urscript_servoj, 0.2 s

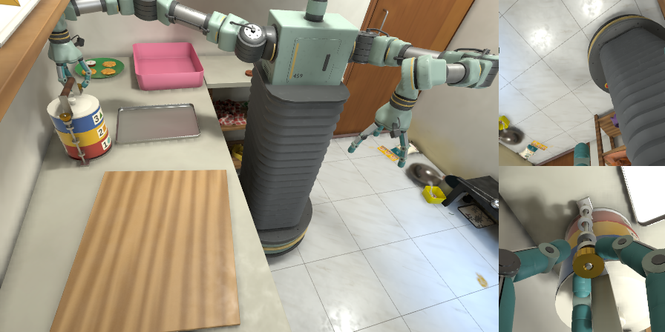R joints 63 119 -81 54 -102 103 42, 5 -817 208, 0 0 -100, 76 66 0, 27, tips 0 -20 146, 20 11 147, -20 11 147. L joints 102 32 -89 112 -116 114 -48, 438 114 237, 0 0 -100, 0 -100 0, 142, tips 0 82 147, 71 -41 147, -71 -41 147. Torso joints 362. Base. Camera 987 -434 732, -70 20 -69, 18 98 10
servoj([1.0937, 2.0725, -1.4190, 0.9361, -1.7847, 1.7937, 0.7337]) # right
rq_move(206) # right
set_thumb([0.000, -0.020, 0.146]) # right
set_index([0.020, 0.011, 0.147]) # right
set_middle([-0.020, 0.011, 0.147]) # right
servoj([1.7730, 0.5558, -1.5468, 1.9467, -2.0214, 1.9934, -0.8298]) # left
rq_move(0) # left
set_thumb([0.000, 0.082, 0.147]) # left
set_index([0.071, -0.041, 0.147]) # left
set_middle([-0.071, -0.041, 0.147]) # left
set_torso([0.362])
set_base([0.000, 0.000, 0.0000])

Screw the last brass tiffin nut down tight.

servoj([1.1428, 2.0866, -1.4114, 0.9688, -1.8484, 1.8238, 1.2512]) # right
rq_move(243) # right
set_thumb([0.000, -0.012, 0.142]) # right
set_index([0.005, 0.003, 0.139]) # right
set_middle([-0.005, 0.003, 0.139]) # right
servoj([1.7745, 0.5556, -1.5459, 1.9480, -2.0206, 1.9945, -0.8290]) # left
set_base([0.000, 0.000, -0.0003])
